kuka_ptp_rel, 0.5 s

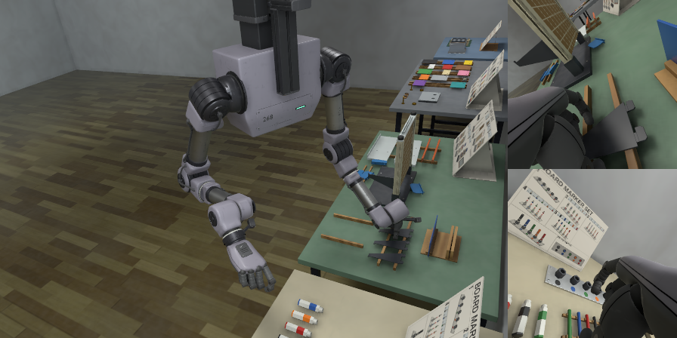R joints -31 8 132 -1 -48 0, 351 -303 296, 26 -11 -96, 96 11 25, 29, tips 15 16 109, 24 77 109, 5 44 74, -11 40 66, -27 37 60. L joints -10 8 59 -18 -80 144, 169 443 2, -3 2 -100, 73 -68 -4, 29, tips 16 -16 108, 24 -77 110, 5 -43 75, -11 -40 66, -27 -38 60. Torso joints 642. Base. Camera 1045 -632 1095, -78 40 -49, 51 85 -10

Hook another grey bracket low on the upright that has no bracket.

R: GRIP(28.9)
L: PTP_REL {A1 0.38, A2 -0.01, A3 -1.03, A4 -0.06, A5 0.63, A6 0.16}
L: GRIP(23.6)
L: SET_thumb({thumb_x -0.1, thumb_y -5.2, thumb_z 0.0})
L: SET_index({index_x 0.0, index_y 5.0, index_z 0.1})
